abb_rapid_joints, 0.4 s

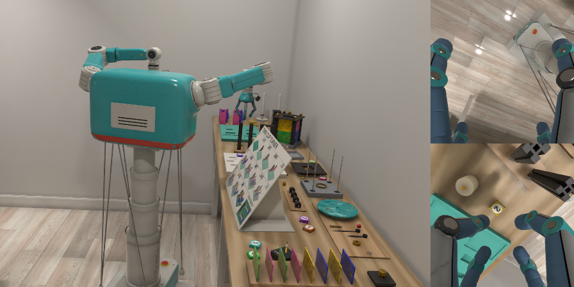R joints 93 62 -95 74 -72 78 109, 553 -360 189, 0 1 -100, -13 99 1, 41, tips 0 -28 123, 27 0 123, 0 27 123, -28 0 123. L joints 96 47 -67 112 -75 95 -8, 379 110 277, 1 0 -100, -5 -100 0, 126, tips 0 73 123, 73 0 123, 0 -73 123, -73 0 123. Torso joints 469. Base. Camera -1600 -656 665, 94 20 -29, 22 -97 6
T_ROB_R: MoveAbsJ [93.0,62.4,-95.4,73.8,-71.8,78.4,109.0], vmax, fine, tool0;
T_ROB_R: g_MoveTo 41.5;
T_ROB_R: Set_thumb [0.0,-27.6,122.9];
T_ROB_R: Set_index [27.3,0.0,122.7];
T_ROB_R: Set_middle [0.0,27.3,122.8];
T_ROB_R: Set_ring [-27.7,0.0,123.1];
T_ROB_L: MoveAbsJ [95.9,47.5,-67.1,111.6,-74.9,94.6,-7.6], vmax, fine, tool0;
T_ROB_L: g_MoveTo 126.1;
T_ROB_L: Set_thumb [0.0,72.7,123.1];
T_ROB_L: Set_index [72.8,0.0,123.1];
T_ROB_L: Set_middle [0.0,-72.8,123.1];
T_ROB_L: Set_ring [-72.8,0.0,123.1];
Set_torso [468.9];
Set_base [0.0,0.0,0.0];

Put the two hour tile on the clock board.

T_ROB_R: MoveAbsJ [84.8,50.7,-95.9,60.8,-73.9,71.2,107.5], vmax, fine, tool0;
T_ROB_R: g_MoveTo 41.9;
T_ROB_R: Set_thumb [0.0,-27.7,122.9];
T_ROB_R: Set_index [27.6,0.0,122.8];
T_ROB_R: Set_middle [0.0,27.3,123.4];
T_ROB_R: Set_ring [-27.4,0.0,123.4];
T_ROB_L: MoveAbsJ [95.9,47.5,-67.1,111.6,-74.8,94.6,-7.5], vmax, fine, tool0;
Set_base [0.1,0.0,0.0];
